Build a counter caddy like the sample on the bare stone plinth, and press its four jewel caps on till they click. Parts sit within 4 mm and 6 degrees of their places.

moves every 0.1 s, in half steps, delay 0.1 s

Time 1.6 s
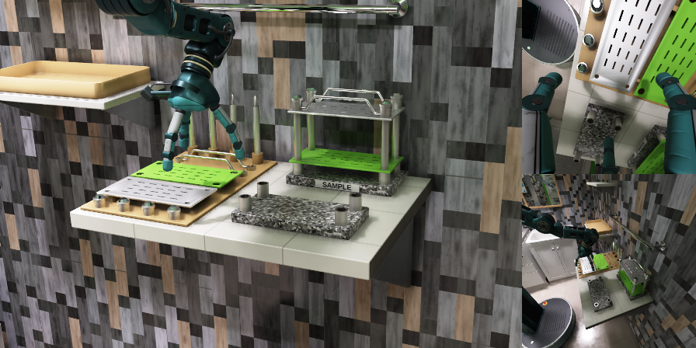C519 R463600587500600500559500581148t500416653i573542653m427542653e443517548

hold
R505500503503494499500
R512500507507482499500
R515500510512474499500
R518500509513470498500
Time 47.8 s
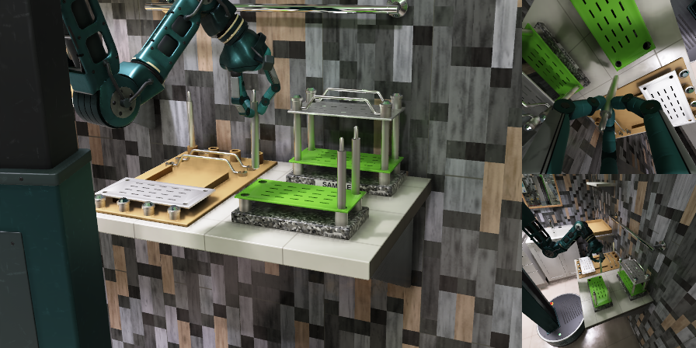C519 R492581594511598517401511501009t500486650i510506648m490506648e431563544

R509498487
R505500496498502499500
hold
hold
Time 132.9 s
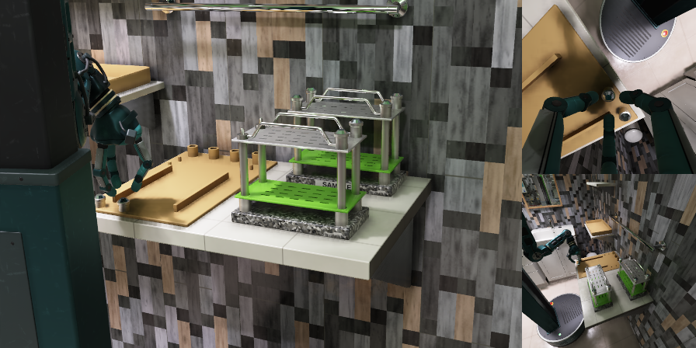C519 R424616585500600500400500501038t500473653i523514652m476514652e416566521

R499534502
R499530502
R500522500
R500510500
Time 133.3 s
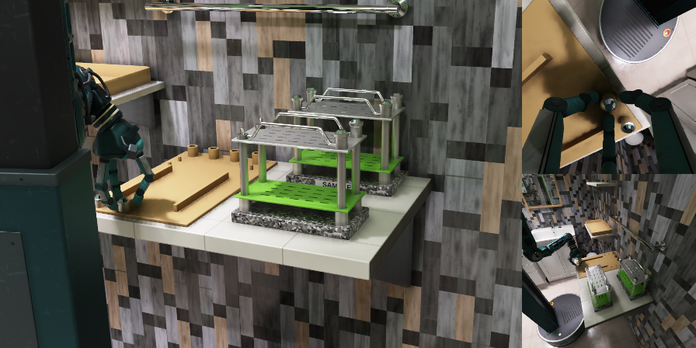C519 R424624586500600499400500501038t500473653i523514652m476514652e416566521

R500504500
hold
Rt500503500i498499500m502499500
Rt500509500i493496500m507496500
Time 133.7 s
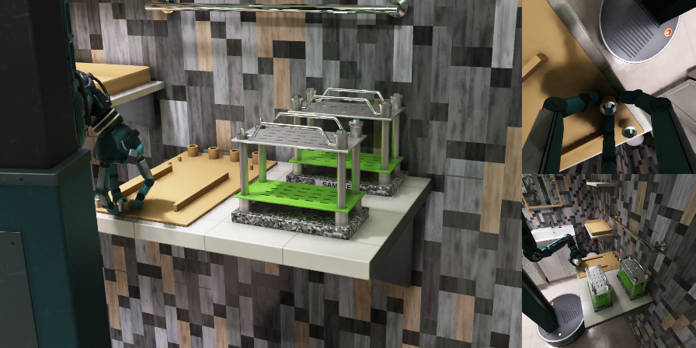C519 R424625586500600500400500501038t500473653i523514652m476514652e416566521

Rt500512500i490494500m510494500
Rt500507497i491495496m509495496
Rt500523487i471483481m529483481
Rt500535475i459476462m541477462
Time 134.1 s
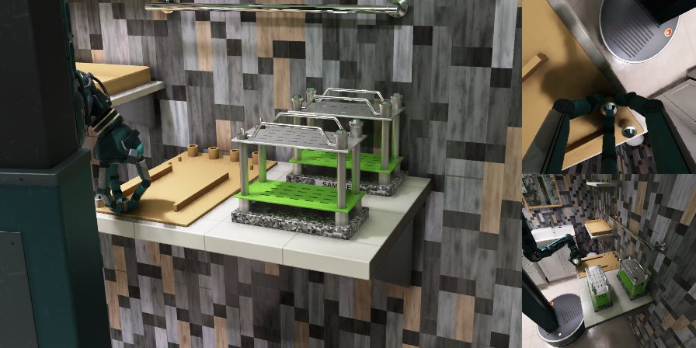C519 R424625586500600500400500501019t500483651i515509651m485509651e416566521

Rt500537473i458476458m542476458
Rm541476460
Rt500537472i460477459m540477460
hold
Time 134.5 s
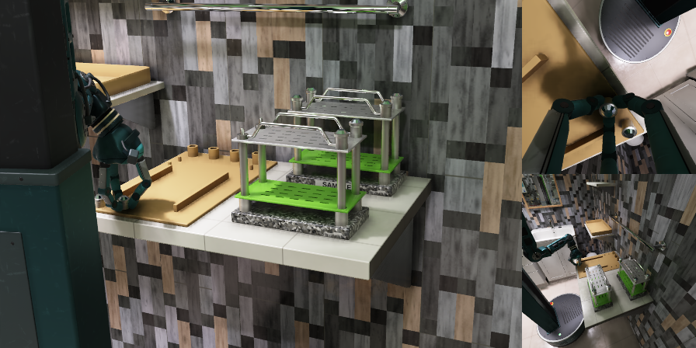C519 R424625586500600499400500501014t500484650i513507650m487507650e416566521

hold
R502482501
R506460501
R525440500
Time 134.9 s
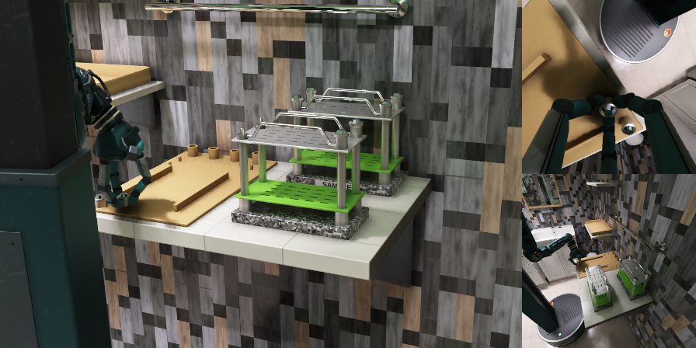C519 R425622586500600500400500501014t500484650i513507650m487507650e416566521

R546428502500498500500
R563426501
R572428502500498500500i460476460m539476460
R576428502
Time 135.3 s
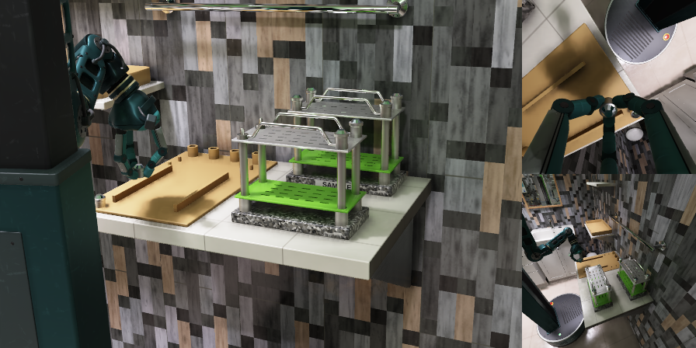C519 R436607586499600500400499500014t500484650i513507650m487507650e415566522

R575430504i460476460m539476460
R573430503499498497500i461476460m539476460
R573430503i461476460m539476460
R573430503498498499500i461475460m539476460
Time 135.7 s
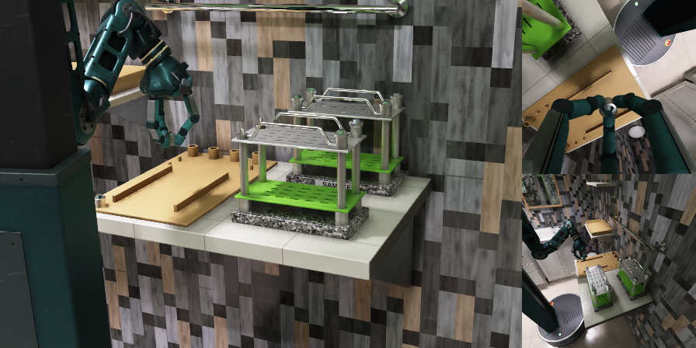C519 R454589586500600500400500499013t500484650i513507650m487507650e417566533

R576430502i461475460m539476460
R581438505500498500500i461475460m539475460
R587450507500496500500i461475460m539475460
R592468510i461475460m539475460
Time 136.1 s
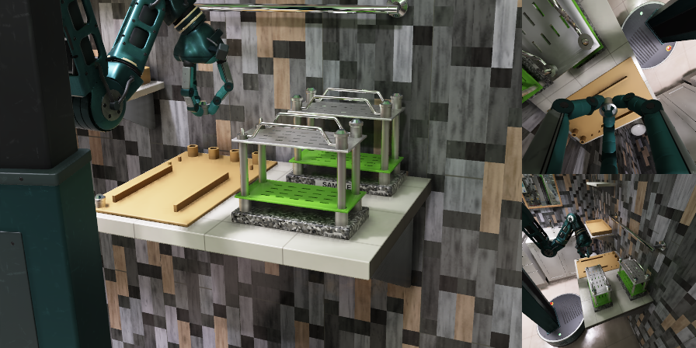C519 R472575587499600500400499497013t500484650i513507650m487507650e428563547

R597484513499498497500i461475460m539475461
R590502514i461475460m539475461
R576516511i461475460m539475460
R548522507i461475460m539475460
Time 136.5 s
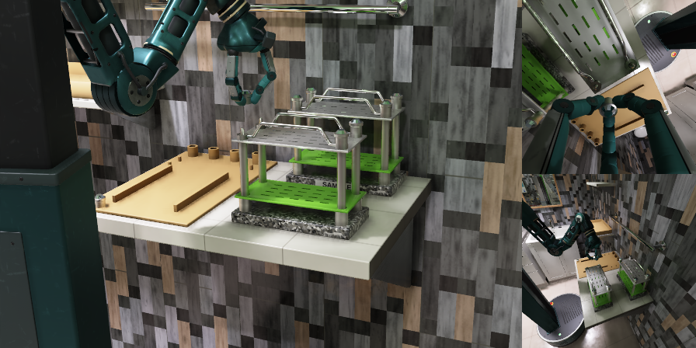C519 R490574589499600499400499496013t500484650i513507650m487507650e437559552

R522520505i461475460m539475460
R507512504t500538471i461475460m539475460
R500506500i461474460m539475460
Ri461474460m539475460
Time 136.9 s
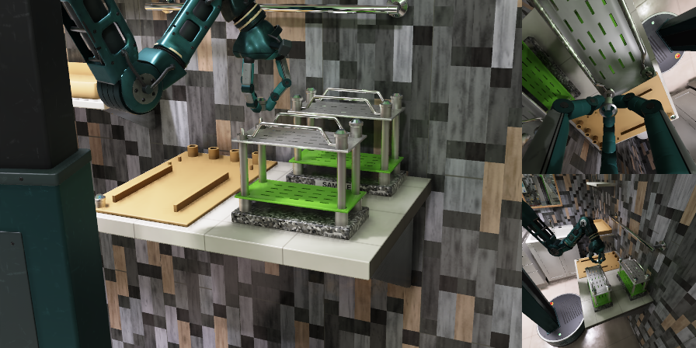C519 R495578590500600499400500496013t500484650i513507650m487507650e440559552

Ri461474460m539475460
Ri461474460m538475460
Ri461474460m538475460
R500500500i462474460m538474460
Ri462474460m538474461
R500502500i462474460m538474461
R499510502i462474460m538474461
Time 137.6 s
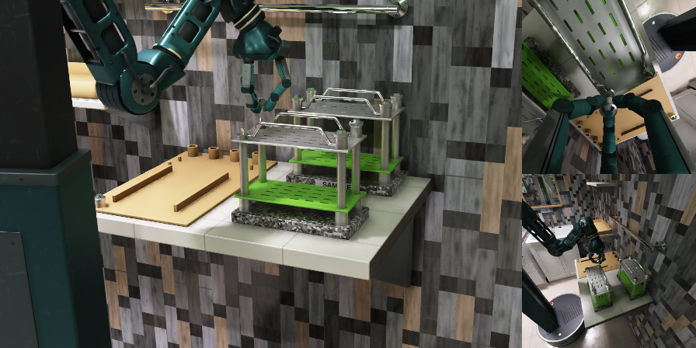C519 R495578590500600499400500496013t500484650i513507650m487507650e440559551

R499518502i462474460m538474460
R497520501499500502500i462474460m538474460
R497520501i462474460m538474460
R500518500i462474461m538474461
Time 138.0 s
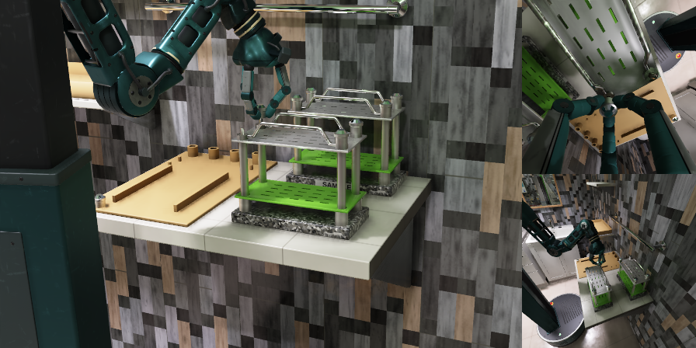C519 R495582590499600499400499496013t500484650i513507650m487507650e439559551

R500516500i462474461m538474461
R500510500t500538470i462474460m538474461
Ri462474460m538474461
Rt500538471i462474461m538474461
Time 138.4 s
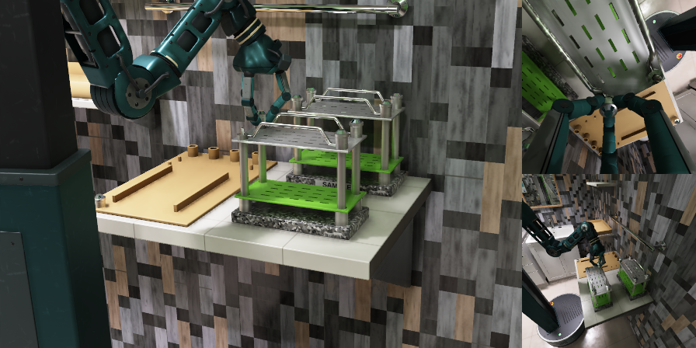C519 R495584590499600499400499496013t500484650i513507650m487507650e437560550

Ri462474460m538474461
Rt500530480i469479473m531479473
Rt500511495i488491493m512491493
Rt500499500i500500501m500500501
Rt500499500i501500500m499500500
Rt500499499i501501499m499501499
Rt500499499i501501499m499501499
Rt500494500i506503500m495503500
Rt500490501i509505501m491505501
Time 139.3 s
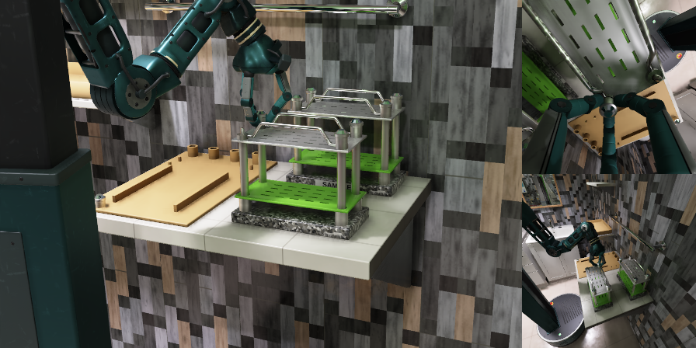C519 R495584590499600499400499496019t500481650i515509650m485509650e437560550

Rt500491502i508505502m492505502
Rt500496502
Rt500499501
hold
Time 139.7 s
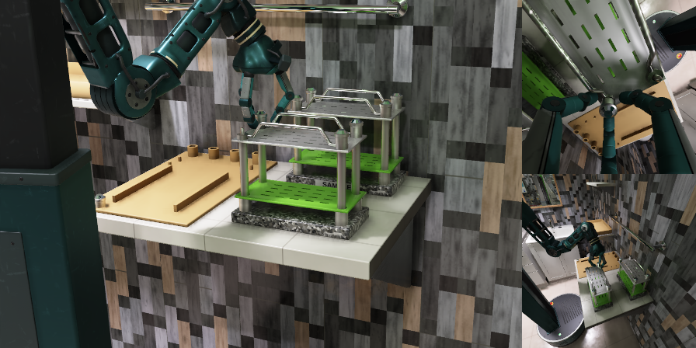C519 R495584590499600499400499496039t500472653i524514652m476514652e437560549

hold
R502484501503500499500
R503468499t500503500i498499500m502499500
R503468499t500505500i496498500m504498500
R502474501t500505500
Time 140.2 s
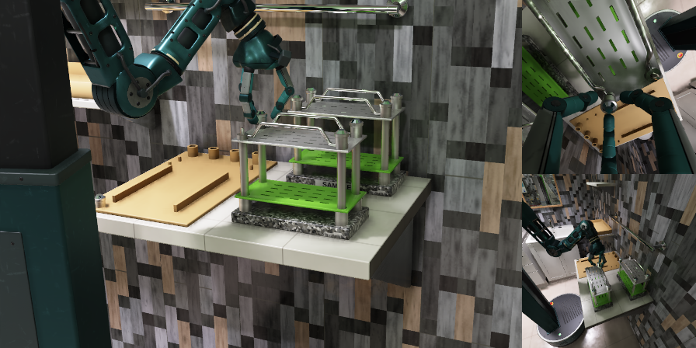C519 R495581590500600500400500496039t500472652i524514652m476514652e438560550

R500482500t500505500i496498500m504498500
R500490500t500505500i496498500m504498500
R500494500t500505500i496498500m504498500
Rt500505500i496498500m504498500
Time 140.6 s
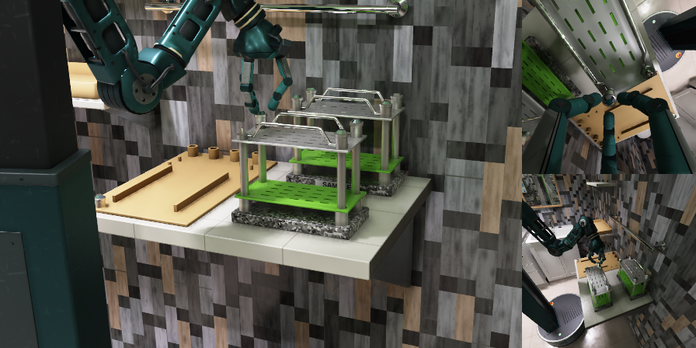C519 R495577590500600500400500496027t500479652i519511652m481511652e440559552

Rt500505500i496498500m504498500
Rt500505500i496498500m504498500
R500502500t500505500i496498500m504498500
Rt500504500i496498500m504498500
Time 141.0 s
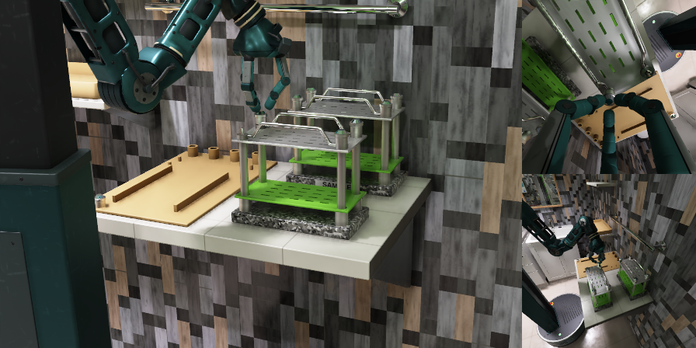C519 R495577590500600500400500496016t500485652i515509652m485509652e440559552

R500502500t500503500i496498500m504498500
R500502500t500501500i499500500m501500500
R500504500t500507496i491495495m509495495
R500506500t500501500i498499500m502499500
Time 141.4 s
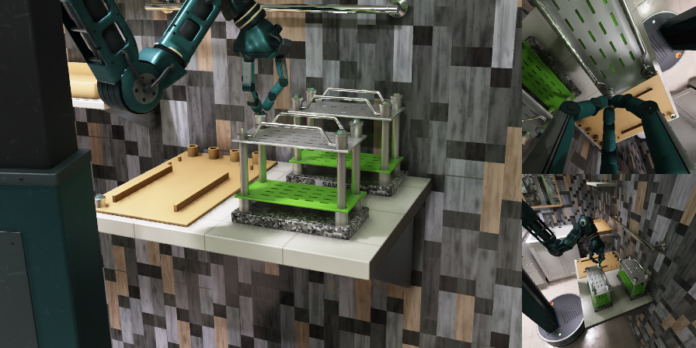C519 R495577590500600500400500496008t500489652i511506652m489506652e440559552

R500510500t500505498i494496497m506497497
R500516500m504498498
R498524499t500503499i496498498m503498498
R496532500t500502499m504498498
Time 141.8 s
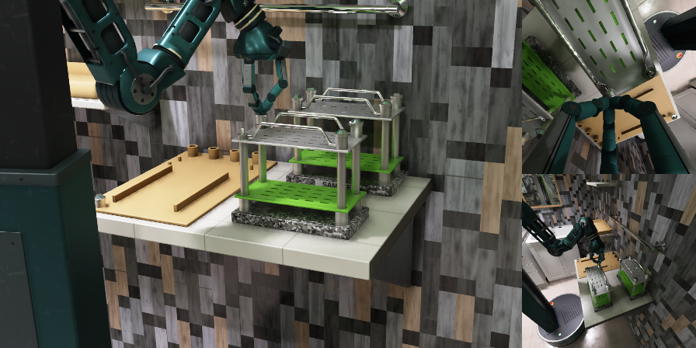C519 R495578590501600501400501496002t500492651i508505651m492505651e439559551

R497536501
R498536499
R498538499
hold
